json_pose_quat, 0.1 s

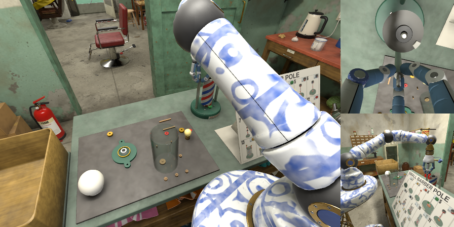R 576 -245 201, 0 0 -100, -85 53 0, 9, tips 0 -11 145, 11 7 146, -10 8 146. Base. Camera 113 249 589, 61 -44 -66, -59 -80 -1
{"arm": {"position": [0.576, -0.245, 0.201], "rotation": [0.000, 0.486, -0.874, -0.002], "gripper": 0.009, "thumb": [0.000, -0.011, 0.145], "index": [0.011, 0.007, 0.146], "middle": [-0.010, 0.008, 0.146]}, "base": [0.000, 0.000, 0.000]}

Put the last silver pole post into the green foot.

{"arm": {"position": [0.576, -0.245, 0.203], "rotation": [0.001, 0.506, -0.863, -0.002], "gripper": 0.000, "thumb": [0.000, -0.010, 0.145], "index": [0.010, 0.006, 0.145], "middle": [-0.009, 0.007, 0.145]}}
